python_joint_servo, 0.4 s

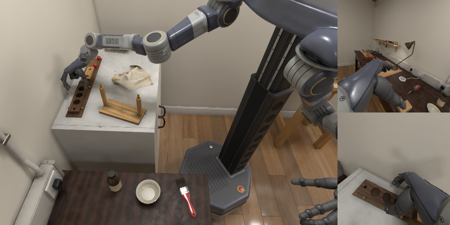R joints -1 75 92 47 -46 -52 -32, 690 -394 74, 12 26 -96, 91 -42 0, 64, tips 15 7 124, 24 86 125, 6 86 125, -10 40 66, -22 39 60. L joints -11 -40 92 116 109 -68 -9, 254 441 232, 71 -45 -54, -67 -66 -33, 96, tips 15 12 123, 21 -106 124, 4 -106 125, -13 -107 122, -28 -104 102. Torso joints 686. Base. Camera 657 467 779, -31 -58 -75, -90 43 4
right.servo_j([-0.018, 1.302, 1.611, 0.819, -0.796, -0.905, -0.561])
right.gripper.move(0.064)
right.move_thumb(0.015, 0.007, 0.124)
right.move_index(0.024, 0.086, 0.125)
right.move_middle(0.006, 0.086, 0.125)
right.move_ring(-0.010, 0.040, 0.066)
right.move_little(-0.022, 0.039, 0.060)
left.servo_j([-0.199, -0.699, 1.606, 2.020, 1.900, -1.193, -0.150])
left.gripper.move(0.096)
left.move_thumb(0.015, 0.012, 0.123)
left.move_index(0.021, -0.106, 0.124)
left.move_middle(0.004, -0.106, 0.125)
left.move_ring(-0.013, -0.107, 0.122)
left.move_little(-0.028, -0.104, 0.102)
torso.move(0.686)
base.move(0.000, 0.000, 0.000)

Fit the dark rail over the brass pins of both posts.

right.servo_j([-0.020, 1.274, 1.612, 0.788, -0.788, -0.864, -0.541])
right.gripper.move(0.063)
right.move_index(0.024, 0.087, 0.125)
right.move_little(-0.021, 0.039, 0.060)
